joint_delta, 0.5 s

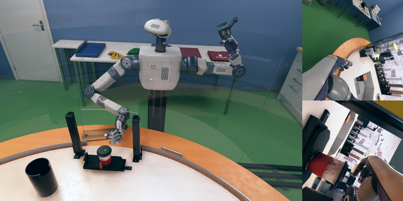R joints 19 52 -54 121 -38 -68 9, 544 -300 966, 63 -74 -21, 77 64 4, 14, tips 17 26 106, 17 68 108, 6 43 74, -10 40 66, -21 39 60. L joints -30 78 130 132 112 -115 147, 219 397 1430, 85 -51 -12, -38 -77 51, 96, tips 15 12 123, 21 -106 124, 4 -106 125, -13 -107 122, -28 -104 102. Torso joints 756. Base. Camera 1372 -43 1823, -83 -1 -56, -2 100 2

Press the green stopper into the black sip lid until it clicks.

R362602457614363418608500t500500500i500500500m500500500r500500500l499500500 L500497499502501501499500 T501 B500500500
